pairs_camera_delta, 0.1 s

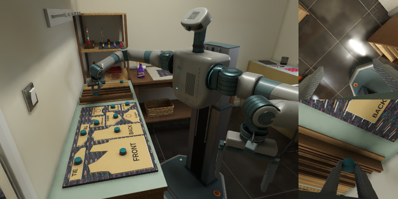R -422 -56 1454, -24 54 80, -89 21 -41, 33. L 299 263 609, 1 90 44, -92 -17 36, 128. Base. Camera 679, -1 -90 -44

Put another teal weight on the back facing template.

R: position x=+29 y=+39 z=-83 rotation rx=-0.1 ry=+0.2 rz=-0.4 grip=-10 | L: position x=+0 y=+0 z=+0 rotation rx=+0.0 ry=+0.0 rz=+0.1 | base forward=+0 left=+0 turn_left=+0.0
